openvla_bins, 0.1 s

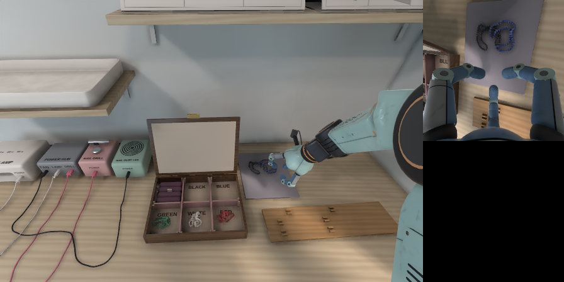R 243 106 720, -29 45 85, 85 52 2, 33, tips 0 -24 132, 21 12 132, -21 12 133. Base. Head -8 39. Camera 1407, 0 -77 -64

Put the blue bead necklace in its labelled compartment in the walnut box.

131 121 137 116 134 123 59 128 128 128 128 128 128 128 128 128 128 128 128 128 128
